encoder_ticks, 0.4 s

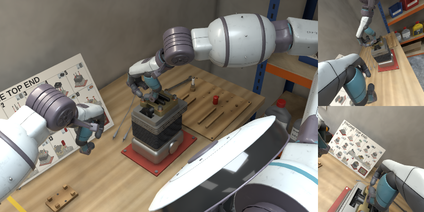R joints 3 115 46 124 86 -61 51, 664 -281 1047, 0 0 -100, 99 12 0, 0, tips 24 44 134, 27 71 136, 9 54 88. L joints 133 39 -76 119 90 -69 23, 617 -43 1047, 1 0 -100, -49 87 0, 12, tips 24 -35 134, 26 -81 136, 9 -54 93. Torso joints 290. Base. Camera -30 322 1786, 55 -53 -65, -70 -71 -1
2084,3362,2577,3457,3026,1353,2626,0,24,44,134,27,71,136,9,54,88,3562,2492,1187,3401,3077,1259,2305,12,24,-35,134,26,-81,136,9,-54,93,290,0,0,2048

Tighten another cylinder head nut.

2087,3368,2574,3461,3015,1343,2660,0,25,55,129,29,61,131,9,55,84,3562,2493,1187,3401,3077,1259,2305,12,24,-34,134,26,-81,136,9,-54,93,290,0,0,2048
